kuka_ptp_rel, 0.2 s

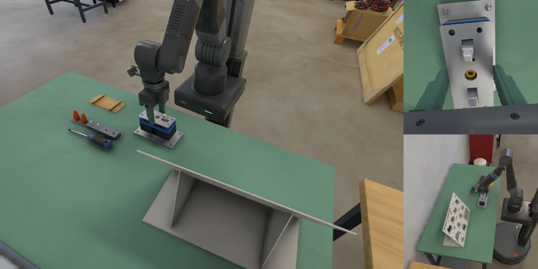R joints -2 27 116 0 36 -90, 389 -52 99, 0 0 -100, -100 -4 0, 55. Torso joints 506. Base. Camera 852 330 612, -64 -28 -71, -46 88 7

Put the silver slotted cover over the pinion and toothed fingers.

PTP_REL {A1 0.01, A2 0.79, A3 0.13, A4 0.00, A5 -0.92, A6 -0.01}
GRIP(45.6)
